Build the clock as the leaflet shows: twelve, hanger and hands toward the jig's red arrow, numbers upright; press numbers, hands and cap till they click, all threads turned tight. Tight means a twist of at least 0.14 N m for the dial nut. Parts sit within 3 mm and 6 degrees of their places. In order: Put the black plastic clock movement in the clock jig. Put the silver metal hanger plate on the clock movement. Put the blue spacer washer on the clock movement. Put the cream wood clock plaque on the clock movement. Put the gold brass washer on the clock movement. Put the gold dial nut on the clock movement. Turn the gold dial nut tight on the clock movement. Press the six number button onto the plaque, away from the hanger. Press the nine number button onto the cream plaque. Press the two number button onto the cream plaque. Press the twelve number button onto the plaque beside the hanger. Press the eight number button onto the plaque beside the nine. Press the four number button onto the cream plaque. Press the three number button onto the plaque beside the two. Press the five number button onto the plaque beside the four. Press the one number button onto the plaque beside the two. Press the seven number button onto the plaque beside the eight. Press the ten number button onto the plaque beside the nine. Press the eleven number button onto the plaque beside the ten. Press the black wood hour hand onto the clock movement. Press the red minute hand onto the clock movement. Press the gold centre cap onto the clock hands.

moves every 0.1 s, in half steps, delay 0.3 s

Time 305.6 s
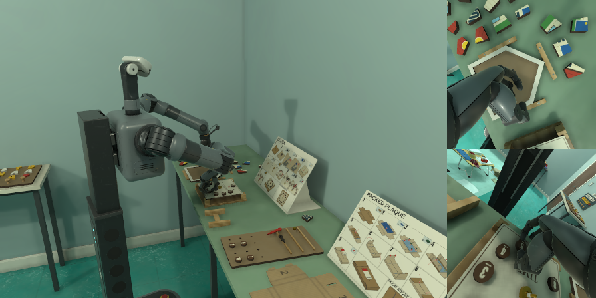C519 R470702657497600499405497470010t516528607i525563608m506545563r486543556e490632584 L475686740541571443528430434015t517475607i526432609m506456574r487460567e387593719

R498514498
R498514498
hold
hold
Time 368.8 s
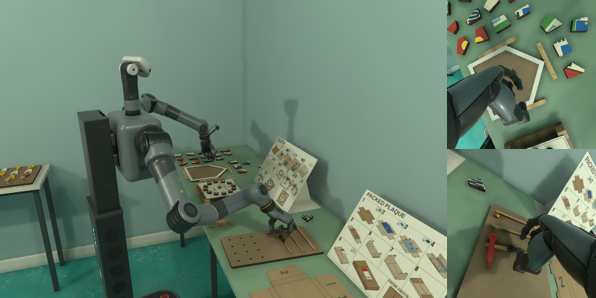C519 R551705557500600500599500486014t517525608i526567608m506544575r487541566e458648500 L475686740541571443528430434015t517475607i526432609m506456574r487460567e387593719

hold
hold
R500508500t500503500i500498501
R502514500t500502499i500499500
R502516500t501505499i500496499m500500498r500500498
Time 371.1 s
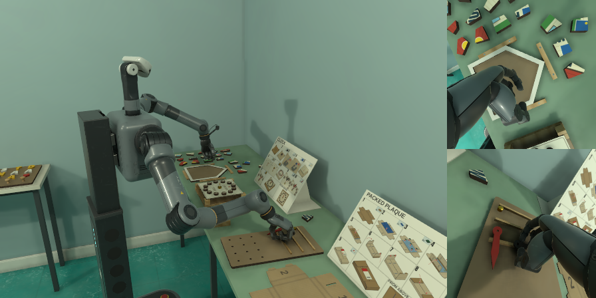C519 R551710556500600500599500486002t517533608i525560609m506544575r487540566e457650501 L475686740541571443528430434015t517475607i526432609m506456574r487460567e387593719

R498500498t501503498i500497497m500500499r500500499
Rt501507497i500494496m500500497r500500497
Rt501509497i499493496
Rm500500497r500500497
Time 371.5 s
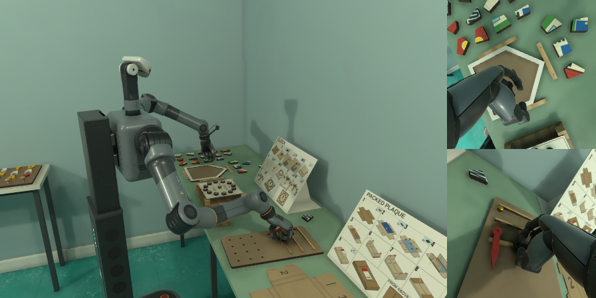C519 R551710556500600500599500486001t517532607i525556609m506544575r487540566e457650501 L475686740541571443528430434015t517475607i526432609m506456574r487460567e387593719

Rt501508497i499492496m500500497r500500497
Rt502508497m500500497
Rm500500497r500500497
Rm500500497r500500497
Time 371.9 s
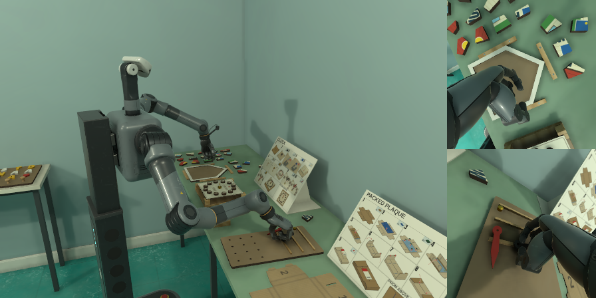C519 R551710556500600500599500486000t517535607i525555608m506544571r487540563e457650501 L475686740541571443528430434015t517475607i526432609m506456574r487460567e387593719

hold
Rm500500497r500501498
hold
R500496500
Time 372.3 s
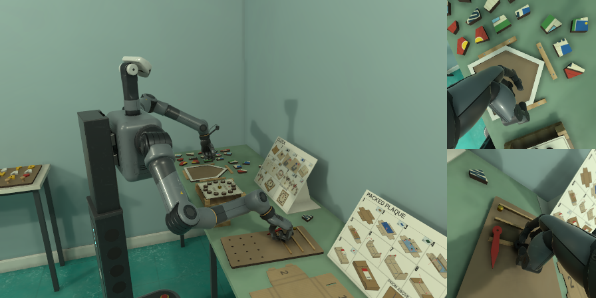C519 R551710556500600500599500486000t516535607i525555608m506544568r487540559e457650501 L475686740541571443528430434015t517475607i526432609m506456574r487460567e387593719

R500492500m500501498r500501499
R500482500e505490493
R500472500e507486491
R499450504e509484489
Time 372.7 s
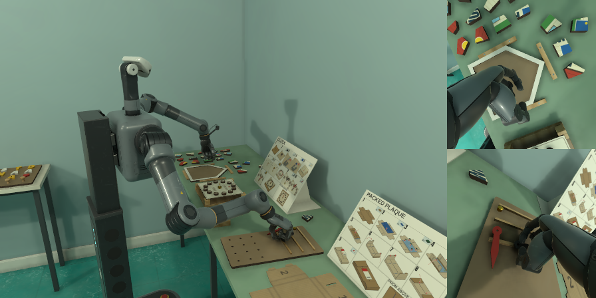C519 R551710556500600500599500486000t516535607i525555608m506544565r487542558e457649501 L475686740541571443528430434015t517475607i526432609m506456574r487460567e387593719

R497422506e510478484
R484416528500492500500e512478486
R464438562498474500500
R450464590498460500500
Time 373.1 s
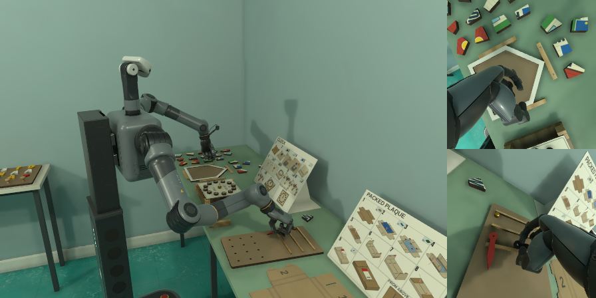C519 R551699557500600500599500486000t516535607i525555608m506545564r487542557e459646498 L475687740541571443528430434015t517475607i526432609m506456574r487460567e387593719

R444484607500454500500
R441498613500454502500
R439502613500454502500e526508527
R437502614500454502500e528508530
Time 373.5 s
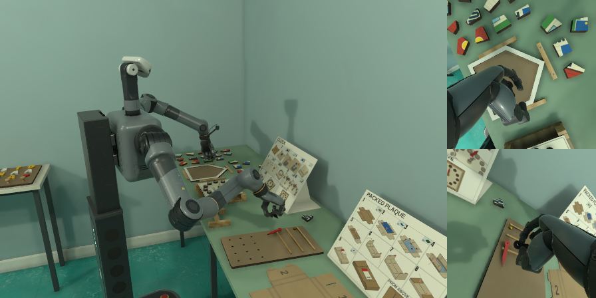C519 R541689574501600500599499512000t516535607i525555608m506545564r487542557e462644499 L475686740541571443528430434015t517475607i526432609m506456574r487460567e387593719

R439500613502454500500e532514538
R439500613502452500500
R439500613500452502500
R439500615500454502500
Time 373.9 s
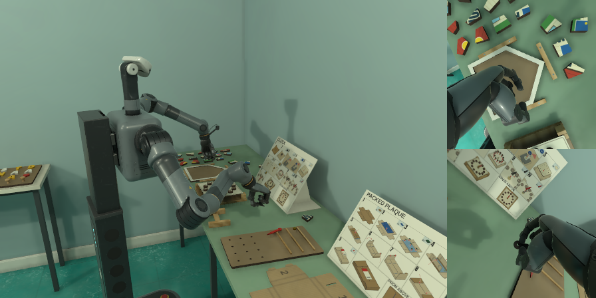C519 R528690599500600499589500545000t516535607i525555608m506545564r487542557e468647506 L475687740541571443528430434015t517475607i526432609m506456574r487460567e387593719

R439500615502454502500
R439500613502454502500
R439500613502452500500
R439502613500452500500
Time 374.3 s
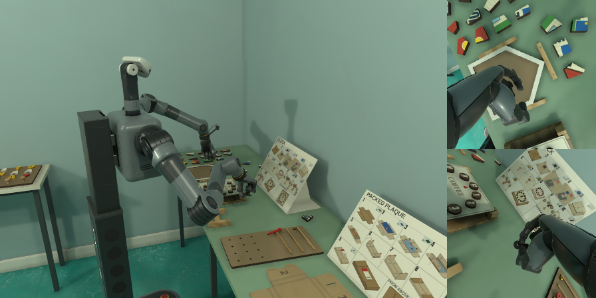C519 R514690624500600499568500574000t516535607i525555608m506545564r487542557e476651519 L475686740541571443528430434015t517475607i526432609m506456574r487460567e387593719

R439500613500454502500
R439500613502456502500t503508496r500501499
R441500611502456500500
R449504596502460500500
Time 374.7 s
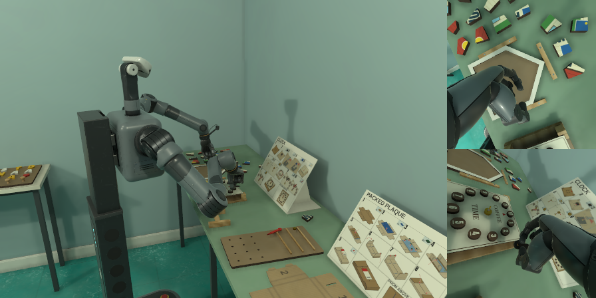C519 R501690649500600499537501593000t516535607i525555608m506545564r487542557e483652537 L475686740541571443528430434015t517475607i526432609m506456574r487460567e387593719

R462512572502468502500
R476522544500482502500
R489528520
R499524504502498500500
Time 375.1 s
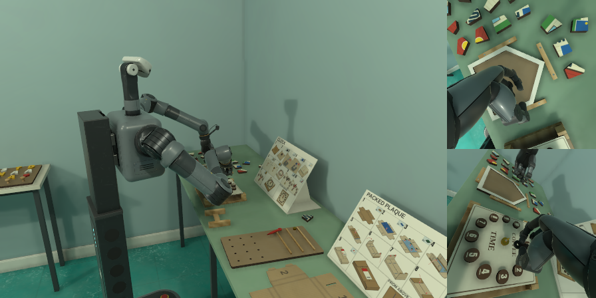C519 R490691669501600499509501600000t517535606i525555608m506545564r486543556e486650556 L475687740541571443528430434015t517475607i526432609m506456574r487460567e387593719

R502512500
hold
hold
R500500500
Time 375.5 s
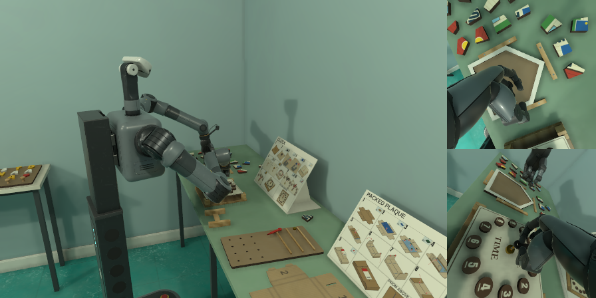C519 R488695672500600500505500600000t517535606i525555608m506545564r486543556e485650558 L475686740541571443528430434015t517475607i526432609m506456574r487460567e387593719

R498504498
R497508496500500502500
R498510498
R502508500
R502504502
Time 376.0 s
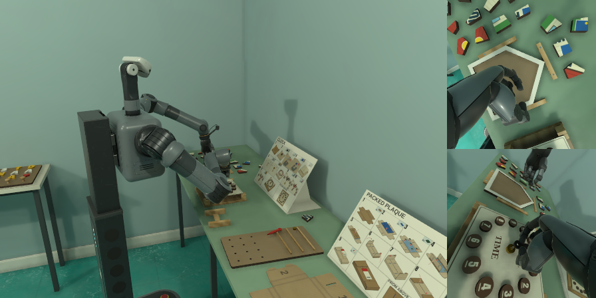C519 R488696672500600500505500600000t517535606i525555608m506545564r486543556e485651558 L475686740541571443528430434015t517475607i526432609m506456574r487460567e387593719

R500504502
R500504500
R500506500
R500508500
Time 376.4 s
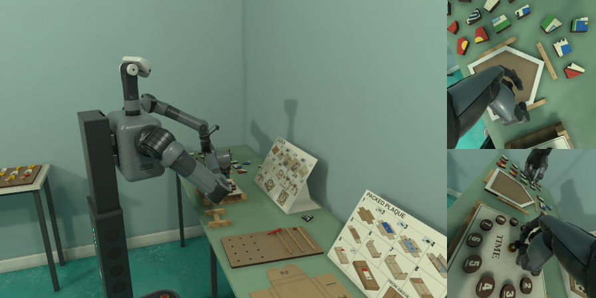C519 R488698672500600500505500600000t517535606i525555608m506545564r486543556e485651558 L475686740541571443528430434015t517475607i526432609m506456574r487460567e387593719

R498510500
R498510498
R500508498
R500504500
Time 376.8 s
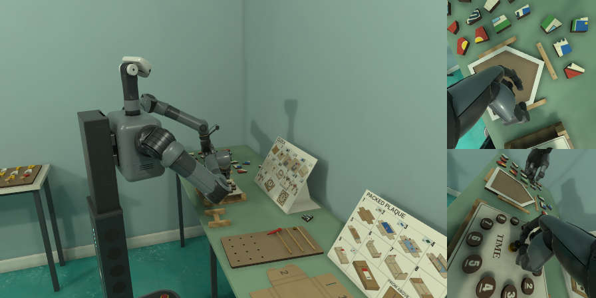C519 R488699672500600500505500600000t517535606i525555608m506545564r486543556e484652558 L475686740541571443528430434015t517475607i526432609m506456574r487460567e387593719

R500504500
R500504500
hold
Rt504508497
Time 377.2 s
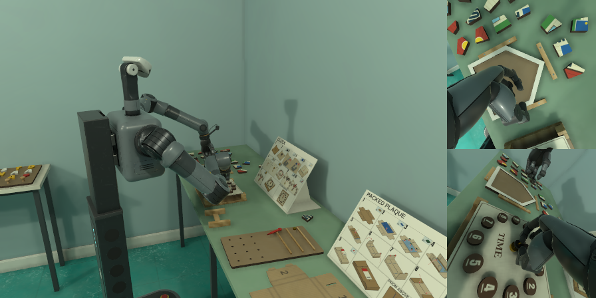C519 R488700672500600500505500600000t517535606i525555608m506545564r486543556e484652558 L475686740541571443528430434015t517475607i526432609m506456574r487460567e387593719

hold
hold
R500502500503500492500
R500500500504500485500
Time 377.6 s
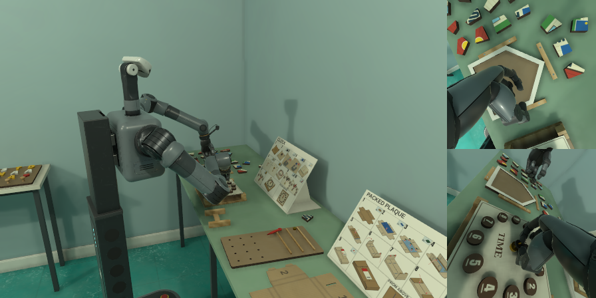C519 R488701672500600500505500600000t517535606i525555608m506545564r486543556e484652558 L475686740541571443528430434015t517475607i526432609m506456574r487460567e387593719

R498500500e499500496
R496496503501500496500e502496500
hold
R496500501
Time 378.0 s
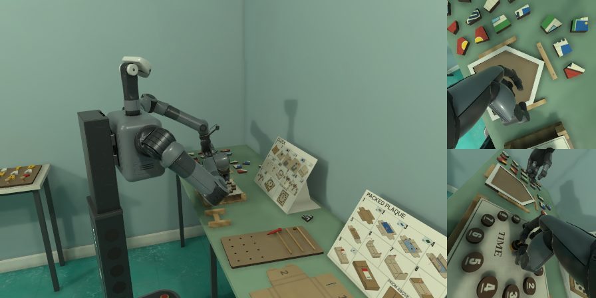C519 R489701672506600502505498600000t518535607i525555608m506545564r486543556e483652557 L475686740541571443528430434015t517475607i526432609m506456574r487460567e387593719

R496500499
hold
R500498498
hold
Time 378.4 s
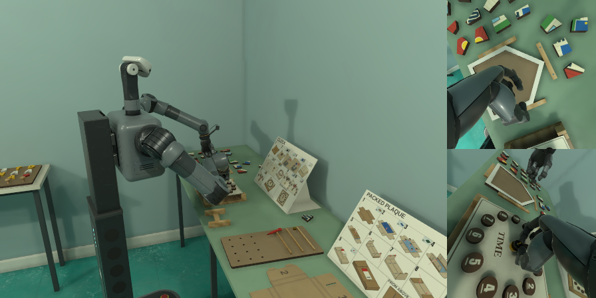C519 R488701672506600502505498600000t517535607i525555608m506545564r486543556e483652557 L475686740541571443528430434015t517475607i526432609m506456574r487460567e387593719

R502500498
R502500500
R502500502
hold
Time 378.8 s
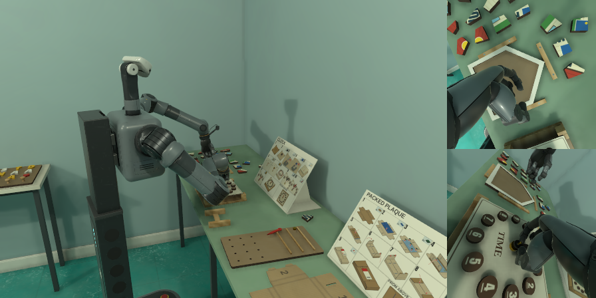C519 R488701672506600502505498600000t518535607i525555608m506545564r486543556e483652557 L475687740541571443528430434015t517475607i526432609m506456574r487460567e387593719

hold
R498498500
hold
hold
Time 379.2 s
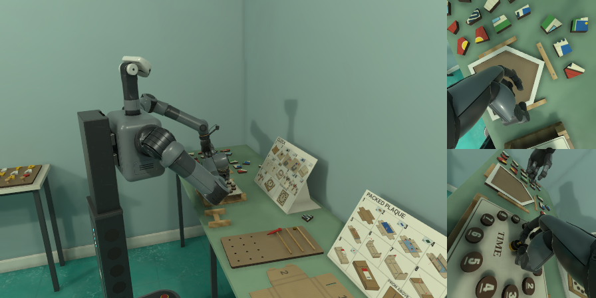C519 R489701672506600502505498600000t518534607i525555608m506545564r486543556e483652557 L475686740541571443528430434015t517475607i526432609m506456574r487460567e387593719

hold
Rt501504498i500496498
Rt500499500i500499500
Ri500501500
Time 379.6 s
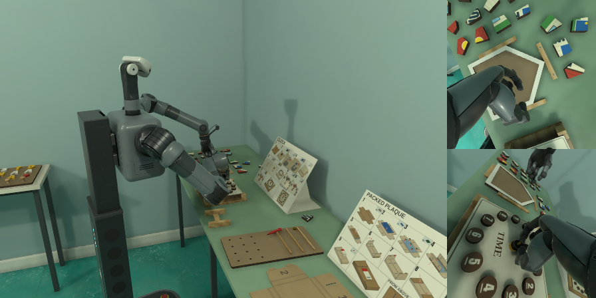C519 R488701672506600502505498600000t518534607i525555608m506545564r486543556e483652557 L475686740541571443528430434015t517475607i526432609m506456574r487460567e387593719

Rt500499500i500502500
Rt500498500i500502500
Ri500503500
Rt501494500i501508500m500499504r500498504
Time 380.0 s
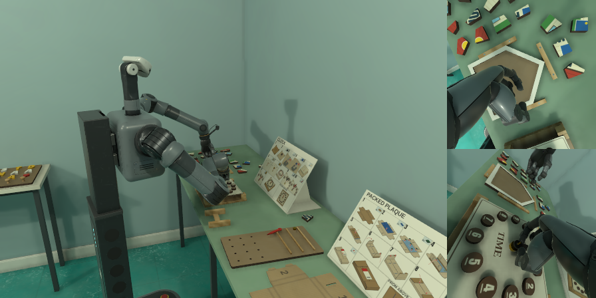C519 R488701672506600502505498600002t517532607i525556609m506545564r486543556e483652557 L475686740541571443528430434015t517475607i526432609m506456574r487460567e387593719

Rt500495500m500500506r500497506
Rt500498500i500505500m500500506r500498507
Rm500500506r500499506
Rm500499505r500500504
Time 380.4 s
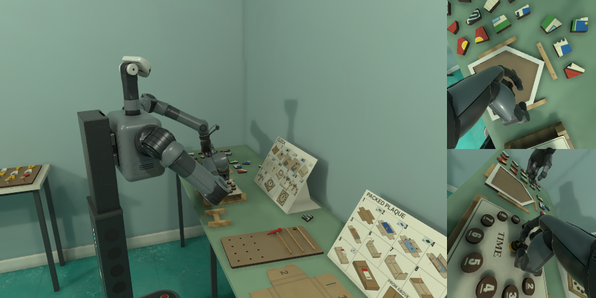C519 R488701672506600502505498600009t518528607i525563609m506544567r487541560e483652557 L475686740541571443528430434015t517475607i526432609m506456574r487460567e387593719

Rm500499504r500500503
R502500500500500502500
R506500501501500504500
R511500505499498506500
